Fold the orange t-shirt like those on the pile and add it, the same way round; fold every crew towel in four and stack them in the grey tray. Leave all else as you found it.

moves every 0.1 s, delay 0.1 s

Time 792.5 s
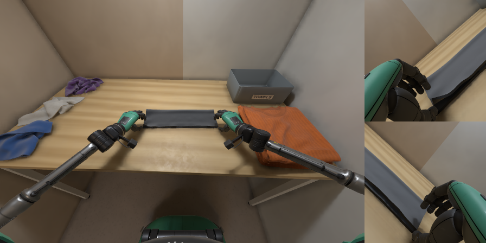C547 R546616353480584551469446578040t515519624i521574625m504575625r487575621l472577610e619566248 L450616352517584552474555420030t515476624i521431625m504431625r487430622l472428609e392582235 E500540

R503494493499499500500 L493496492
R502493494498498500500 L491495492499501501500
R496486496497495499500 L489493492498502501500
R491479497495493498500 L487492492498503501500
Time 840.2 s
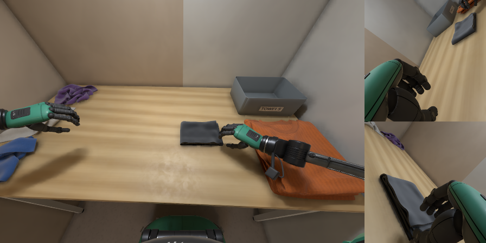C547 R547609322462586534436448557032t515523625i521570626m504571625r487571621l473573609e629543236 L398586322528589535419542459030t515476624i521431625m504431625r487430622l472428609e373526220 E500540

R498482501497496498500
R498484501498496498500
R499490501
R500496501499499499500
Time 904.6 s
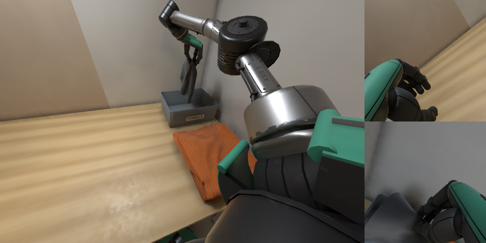C540 R517543418513598516594483530004t515533625i522553626m504552628r487549622l472549610e535511332 L369572263489594532529534411030t515476624i521431625m504431625r487430622l472428609e404536144 E457535

hold
hold
hold
hold
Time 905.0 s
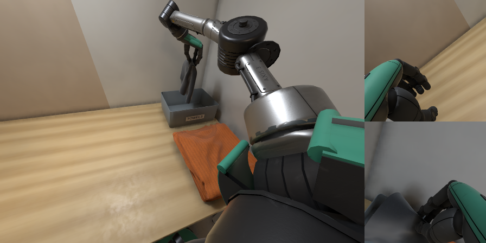C540 R517543418513598516594483530004t515533625i522553626m504552628r487549622l472549610e535511332 L369572263489594533529534411030t515476624i521431625m504431625r487430622l472428609e404536144 E457535

hold
hold
hold
R499499499
R498498499
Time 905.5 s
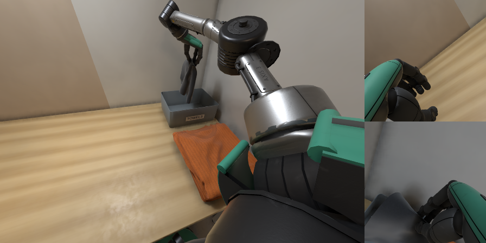C540 R517543418513598516594483530004t515533625i522553626m504552628r487549622l472549610e535511332 L369572263489594533529534411030t515476624i521431625m504431625r487430622l472428609e404536144 E457535

R496497498500500501500
R494497497
R492496495500501502500
R490496494500501503500
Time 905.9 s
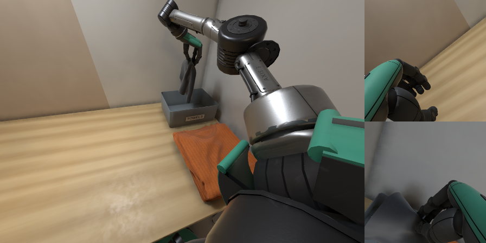C540 R516542417512598516594484530004t515533625i522553626m504552628r487549622l472549610e534511332 L369572263489594532529534411030t515476624i521431625m504431625r487430622l472428609e404536144 E457535

R488495494500501504500
R487495493500502504500
R485495491500502504500
R483495489499502505500
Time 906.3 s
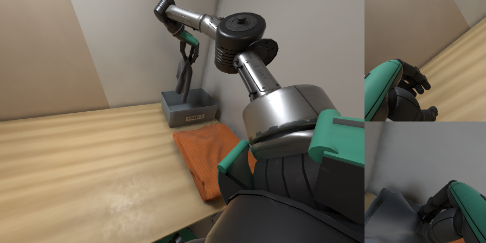C540 R511540415507599515595488529004t515533625i522553626m504551628r487549622l472549610e532510331 L369572263489594532529534411030t515476624i521431625m504431625r487430622l472428609e404536144 E457535

R481494487499502506500
R479494486500502506500
R478495485500502507500t507546474
R477497483500503507500
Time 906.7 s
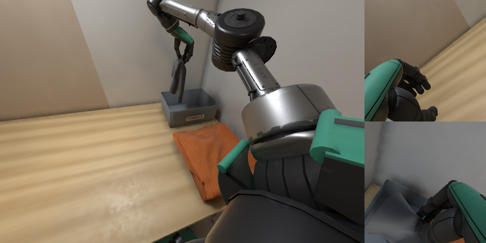C540 R503538410500599515596496526004t515533625i522552626m504551628r487549622l472549610e531508330 L369572263489594532529534411030t515476624i521431625m504431625r487430622l472428609e404536144 E457535

R475498480499505508500
R473500478499507508500
R472501474500508509500e499494497
R472503470500509509500
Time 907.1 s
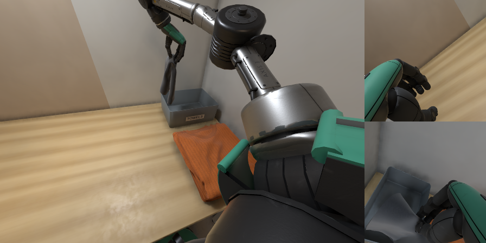C540 R492537402491598515598506520004t514533625i522552626m504551627r487549622l472549610e529507330 L369571263489594532529534411030t515476624i521431625m504431625r487430622l472428609e404536144 E457535

R474503468499509509500
R476504468499510509500e503494498
R479505471499511508500e502493497
R482505474500513507500e500495498
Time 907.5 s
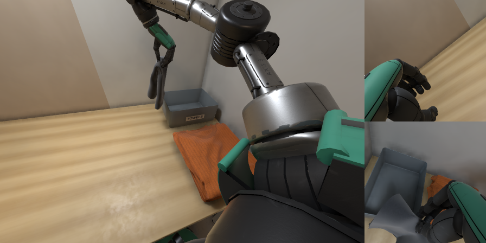C540 R481539390481597517598518507004t513532625i522551626m504551627r487549622l472549610e530505329 L369572263489594532529534411030t515476624i521431625m504431625r487430622l472428609e404536144 E457535

R484507476500515505500t508547474e497497498
R485509478500517504500e493498498
R487511479499518503500e493500498
R488513479499518503500
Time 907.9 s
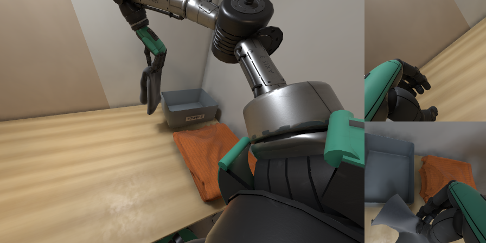C540 R475542381478595521596525490004t513532625i522551626m504551627r487549623l472549610e529503328 L369571263489594533529534411030t515476624i521431625m504431625r487430622l472428609e404536144 E457535

R489514480500518503500
R489514481500519503500
R490514482500519503500r502492496
R490514483500518503500
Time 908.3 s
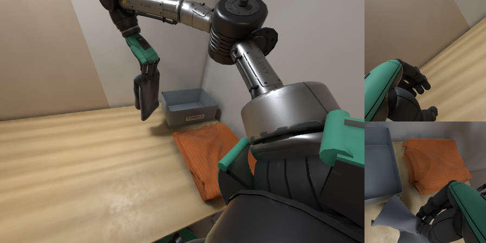C540 R470547372480594527589529466004t511532625i522551626m504552628r487550623l472549610e527504328 L369571263489594533529534411030t515476624i521431625m504431625r487430622l472428609e404536144 E457535

R490514484500518503500
R490512484500518503500
R491509484499518503500
R491508484498518503500
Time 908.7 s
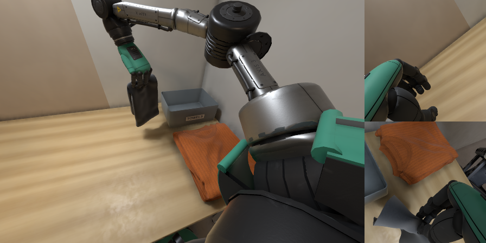C540 R465553365485593533574532442003t510532625i522550626m504552628r487549622l472549610e526506329 L369571263489594532529534411030t515476624i521431625m504431625r487430622l472428609e404536144 E457535

R491508484498518503500
R491507485498518503500
R491506485497518503500
R491506485497518503500
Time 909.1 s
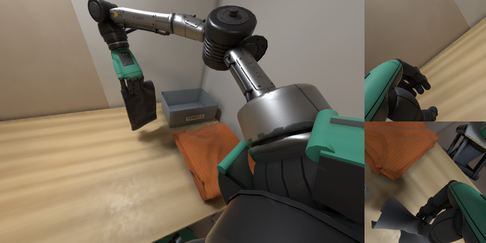C540 R462557358490594534556533424003t509533624i522550626m504552628r487549622l472549610e525508329 L369571263489594532529534411030t515476624i521431625m504431625r487430622l472428609e404536144 E457535

R492506485497519503500i496474486
R492505486497519503500
R492504487497518502500t513547475e503500500
R492504488497518502500e502499500
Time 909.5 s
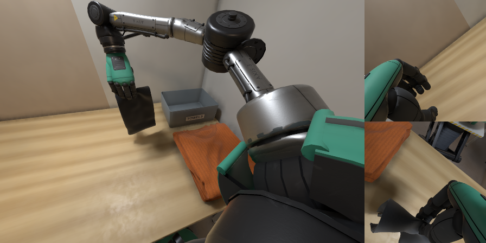C540 R458559352496595532533532411003t508533624i522549625m504553628r487550623l472549610e525510330 L369571263489594532529534411030t515476624i521431625m504431625r487430622l472428609e404536144 E457535

R492504489497518503500
R492504490497518503500
R491503492497518503500
R491503493497518503500
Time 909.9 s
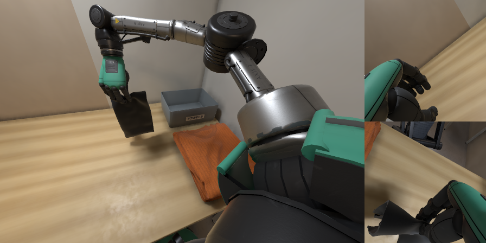C540 R455561347500596529508528404003t506533624i521548625m504553629r487550623l472549610e526510330 L369571263489594533529534411030t515476624i521431625m504431625r487430622l472428609e404536144 E457535

R491502494497518503500
R490501496496518503500
R490501497494518503500
R491501498494517503500
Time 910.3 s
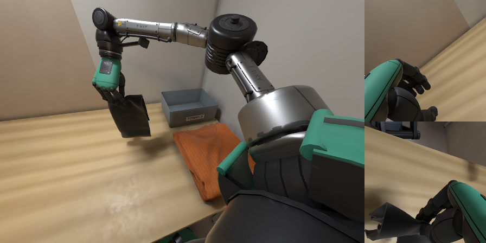C540 R452562345503597525486525404002t505533624i521547625m504553629r487551623l472549610e528511331 L369571263489594533529534411030t515476624i521431625m504431625r487430622l472428609e404536144 E457535

R492500497494516503500
R492500497495516503500t516547475
R492500497495515503500
R493500498496514503500
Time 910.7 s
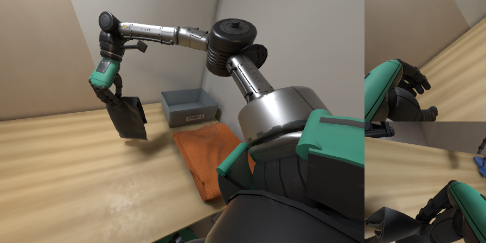C540 R447563343505599514460515410002t504533624i521547624m504554629r487551623l472549610e529512332 L369571263489594532529534411030t515476624i521431625m504431625r487430622l472428609e404536144 E457535

R494500498496513503500
R495500498496512503500
R495500499496511502500
R496500499497510502500
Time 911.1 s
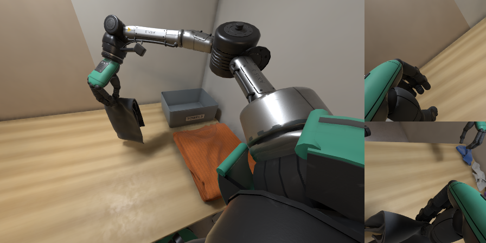C540 R445563342503600507443508418001t503533623i521546624m504554629r487552623l472549610e532513333 L369571263489594533529534411030t515476624i521431625m504431625r487430622l472428609e404536144 E457535

R496500498497509502500
R497500498497508502500
R498500499498507501500
R498500499498505501500e504497499
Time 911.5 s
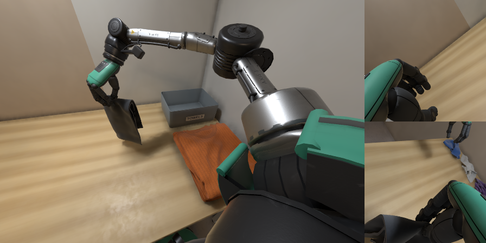C540 R443563341501600503433503426001t503534623i521546624m504554629r487552623l472549610e534514333 L369571263489594533529534411030t515476624i521431625m504431625r487430622l472428609e404536144 E457535

R498499499499504501500
R498499499499504501500t518546476
hold
hold
